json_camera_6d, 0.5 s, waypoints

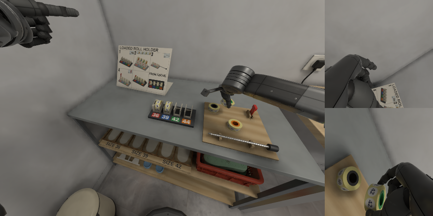R 323 -35 547, 46 64 62, 7 -72 69, 33, tips 16 13 125, 15 79 126, 6 43 65, -10 41 57, -22 41 53. L -264 -227 265, 29 -59 75, 96 12 -27, 72, tips 15 12 123, 15 -105 124, 6 -44 75, -10 -40 66, -21 -39 60. Base. Camera 1267, -4 -74 -67
{"right": {"position": [0.323, -0.035, 0.547], "rotation": [-0.888, 0.273, 0.370, 0.069, -0.716, 0.694], "gripper": 0.033, "thumb": [0.016, 0.013, 0.125], "index": [0.015, 0.079, 0.126], "middle": [0.006, 0.043, 0.065], "ring": [-0.010, 0.041, 0.057], "little": [-0.022, 0.041, 0.053]}, "left": {"position": [-0.264, -0.227, 0.265], "rotation": [-0.069, -0.797, -0.601, 0.956, 0.120, -0.269], "gripper": 0.072, "thumb": [0.015, 0.012, 0.123], "index": [0.015, -0.105, 0.124], "middle": [0.006, -0.044, 0.075], "ring": [-0.010, -0.040, 0.066], "little": [-0.021, -0.039, 0.060]}, "base": [0.000, 0.000, 0.000]}

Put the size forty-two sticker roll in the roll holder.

{"right": {"position": [0.259, -0.054, 0.532], "rotation": [-0.986, -0.011, 0.164, 0.115, -0.757, 0.643], "gripper": 0.019, "thumb": [0.017, 0.031, 0.122], "index": [0.017, 0.060, 0.123], "middle": [0.006, 0.044, 0.063], "ring": [-0.010, 0.042, 0.056], "little": [-0.022, 0.042, 0.051]}, "left": {"position": [-0.264, -0.227, 0.266], "rotation": [-0.069, -0.797, -0.600, 0.956, 0.119, -0.268], "gripper": 0.072, "thumb": [0.015, 0.012, 0.123], "index": [0.015, -0.106, 0.124], "middle": [0.006, -0.043, 0.075], "ring": [-0.010, -0.040, 0.067], "little": [-0.021, -0.039, 0.060]}, "base": [0.000, 0.000, 0.000]}
